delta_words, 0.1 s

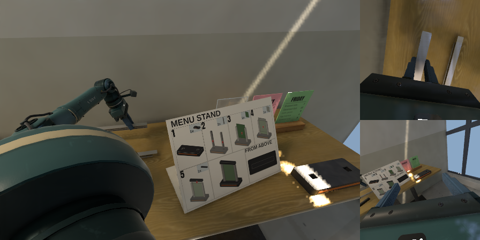R 427 233 -206, 28 7 96, 96 5 -29, 110. L -232 442 615, 33 94 6, 18 0 -98, 22. Base. Head 50 34. Camera 528, 0 56 83, 100 0 0

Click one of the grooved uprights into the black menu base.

R right 0 L up 2 near 4 tipaway 0 close 21 B500500500 E499500
